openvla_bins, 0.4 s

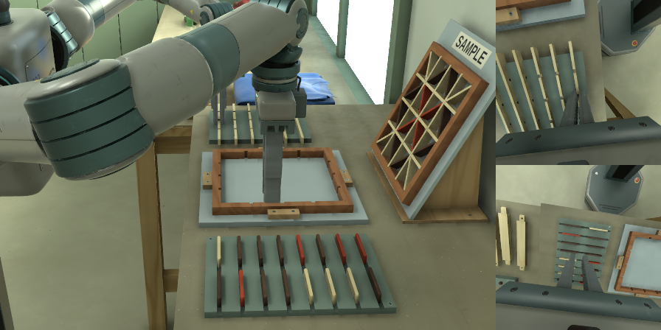R 36 38 951, -1 90 43, -4 -43 90, 18. L -74 -118 1604, -1 90 43, -100 1 -4, 5. Camera 602, 0 -90 -43

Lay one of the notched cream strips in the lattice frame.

128 128 128 128 128 128 36 131 110 105 128 128 128 0
